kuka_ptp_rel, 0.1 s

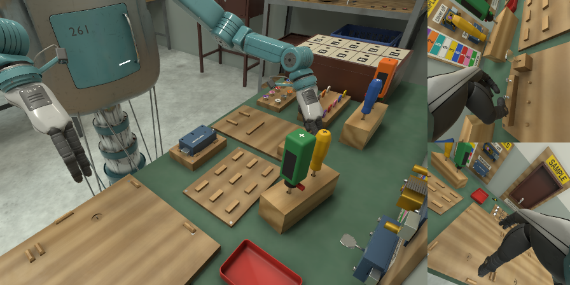R joints 29 36 -27 135 25 -104 43, 424 -209 1005, 0 0 -100, 100 0 0, 96, tips 15 -12 123, 21 106 124, 4 106 125. L joints 37 35 -24 66 51 -51 -40, 593 376 845, 15 21 -97, -82 57 0, 4, tips 18 -33 107, 18 -62 108, 6 -43 74. Torso joints 364. Base. Camera 884 -252 1317, -60 51 -61, 67 75 -3

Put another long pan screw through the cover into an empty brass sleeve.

L: PTP_REL {A1 0.01, A2 -0.49, A3 -0.10, A4 -1.32, A5 0.21, A6 0.90, A7 -0.90}
L: GRIP(4.7)
